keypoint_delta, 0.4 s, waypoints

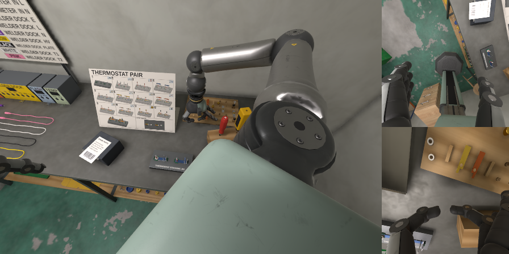R 27 596 502, 2 100 1, 97 -3 25, 16, tips 0 -18 129, 23 102 129, 0 16 131, -23 98 134. L -335 270 55, 0 100 0, 62 0 79, 126, tips 0 76 145, 23 -74 147, 0 -74 147, -23 -74 147. Base. Head -52 52. Camera 674, 0 79 61, 100 0 0

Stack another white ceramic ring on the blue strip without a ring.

R492500575500500523502499466t500501500i500500500m500500500r500505495 L499501500500499500500500500 B500500500
